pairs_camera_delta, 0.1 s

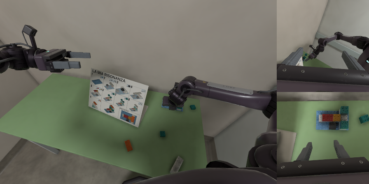R 199 86 751, 6 30 95, 99 11 -10, 60. L -199 -116 416, 100 0 10, 9 51 -85, 110. Base. Head -16 48. Camera 751, 0 -66 -75

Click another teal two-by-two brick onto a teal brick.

R: position x=-27 y=+46 z=-36 rotation rx=-0.5 ry=-1.5 rz=-1.7 | L: position x=+0 y=+0 z=-1 rotation rx=+0.1 ry=+0.0 rz=+0.0 | base forward=+0 left=+0 turn_left=+0.0
